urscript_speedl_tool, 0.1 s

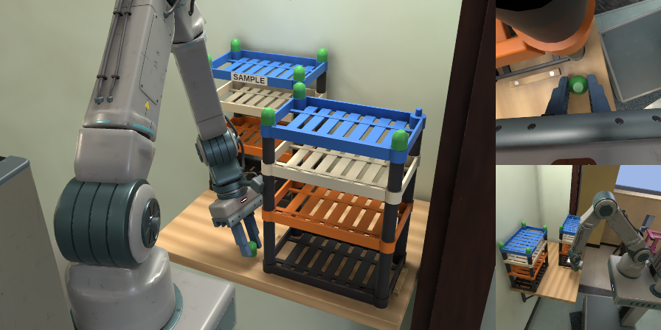R -13 675 895, 27 94 -21, -61 0 -79, 24. Base. Camera 1473, -1 47 88, 100 3 0

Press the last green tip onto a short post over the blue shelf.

speedl(in_tool([0.076, -0.003, -0.203, 0.00, 0.00, 0.00]), a=5)
rq_move(255)
set_base([0.000, 0.000, 0.00])
